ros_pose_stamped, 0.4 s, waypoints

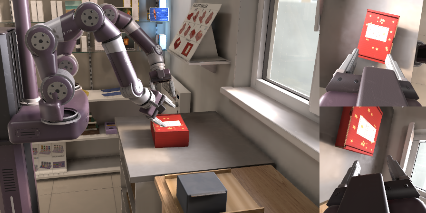R 451 -89 156, 66 42 -62, 52 34 78, 75. L 491 124 165, 12 -52 -85, -99 0 -14, 75. Base. Camera 167 -1300 598, 20 93 -31, 98 -21 1
right_pose: {position: {x: 0.4510, y: -0.0893, z: 0.1561}, orientation: {x: 0.430, y: 0.791, z: 0.380, w: 0.210}}
right_gripper: {position: 0.0754}
left_pose: {position: {x: 0.4910, y: 0.1243, z: 0.1646}, orientation: {x: 0.667, y: -0.692, z: 0.238, w: 0.141}}
left_gripper: {position: 0.0754}
base: {forward: 0.0000, left: 0.0000, turn_left: 0.000}

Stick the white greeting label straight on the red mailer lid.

right_pose: {position: {x: 0.4554, y: -0.1480, z: 0.1800}, orientation: {x: 0.481, y: 0.766, z: 0.358, w: 0.230}}
right_gripper: {position: 0.0940}
left_pose: {position: {x: 0.4759, y: 0.1833, z: 0.1878}, orientation: {x: 0.670, y: -0.705, z: 0.221, w: 0.076}}
left_gripper: {position: 0.0940}
